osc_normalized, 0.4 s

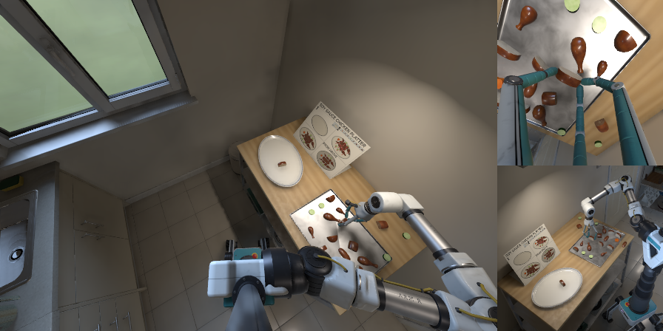R 237 -546 93, 0 0 -100, 53 -85 0, 37, tips 0 -58 201, 8 4 200, -7 4 200. Base. Camera 57 -14 1036, 49 -1 -87, -4 -100 -1

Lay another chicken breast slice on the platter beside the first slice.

[0.516, 0.325, 0.005, 0.000, -0.002, -0.108, 0.74, 0.000, 0.000, 0.000, 0.000, 0.000, 0.000, 0.000, 0.000, 0.000, 0.000, 0.000, 0.000]
